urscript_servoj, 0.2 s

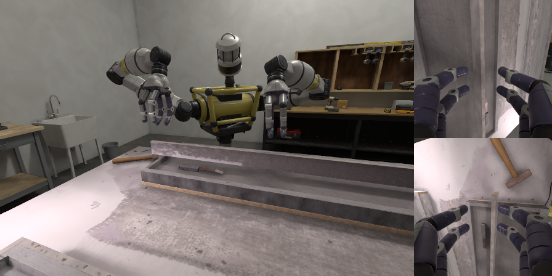R joints 41 131 -6 134 -58 88 74, 341 -619 275, 26 -22 -94, -64 69 -34, 79, tips 29 -52 235, 29 53 235, -29 53 235, -29 -53 235. L joints 104 9 -75 91 -101 83 37, 731 -157 245, 45 -34 -83, 55 -62 56, 79, tips 29 52 234, 29 -52 234, -29 -52 234, -29 53 234. Torso joints 551. Camera 1395 -816 488, -87 40 -30, 43 90 -3
servoj([0.7153, 2.2836, -0.1078, 2.3316, -1.0208, 1.5293, 1.2978]) # right
rq_move(155) # right
set_thumb([0.029, -0.052, 0.235]) # right
set_index([0.029, 0.053, 0.235]) # right
set_middle([-0.029, 0.053, 0.235]) # right
set_ring([-0.029, -0.053, 0.235]) # right
servoj([1.8109, 0.1601, -1.3037, 1.5904, -1.7594, 1.4530, 0.6480]) # left
rq_move(155) # left
set_thumb([0.029, 0.052, 0.234]) # left
set_index([0.029, -0.052, 0.234]) # left
set_middle([-0.029, -0.052, 0.234]) # left
set_ring([-0.029, 0.053, 0.234]) # left
set_torso([0.551])

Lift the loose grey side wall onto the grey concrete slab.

servoj([0.7135, 2.2891, -0.0989, 2.3320, -1.0243, 1.5295, 1.2992]) # right
servoj([1.8031, 0.2113, -1.2898, 1.6852, -1.7996, 1.4165, 0.6932]) # left
set_index([0.029, -0.053, 0.234]) # left
set_middle([-0.029, -0.053, 0.234]) # left
